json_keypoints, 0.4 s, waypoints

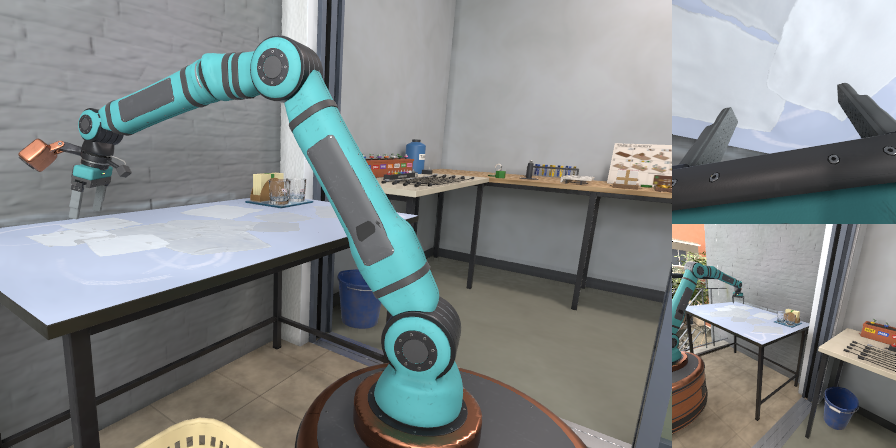R 949 155 806, 21 14 -97, -57 82 0, 107. Base. Camera -153 742 1015, 49 -85 -20, -86 -50 4
{"arm": {"points": [924.6, 138.2, 922.1, 985.3, 103.0, 806.0, 913.1, 207.3, 805.8]}, "base": [0.0, 0.0, 0.000]}

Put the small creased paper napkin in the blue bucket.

{"arm": {"points": [926.2, 137.5, 878.3, 987.1, 102.1, 762.2, 914.8, 206.3, 761.8]}, "base": [0.1, -0.1, 0.000]}
